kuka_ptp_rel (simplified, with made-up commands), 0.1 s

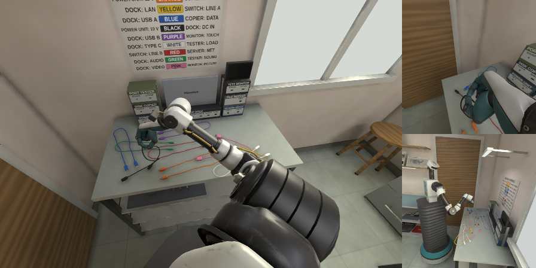R joints 11 37 118 63 -77 27, 467 -235 1004, -7 55 -83, 99 13 0, 0, tips 18 39 107, 19 50 108, 7 45 63, -10 43 56, -22 42 51. Torso joints 396. Base. Head -51 46. Camera 47 -68 1499, 43 -54 -72, -78 -62 1

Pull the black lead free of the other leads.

PTP_REL {A1 -0.04, A2 0.03, A3 -0.08, A4 0.04, A5 0.09, A6 -0.08}
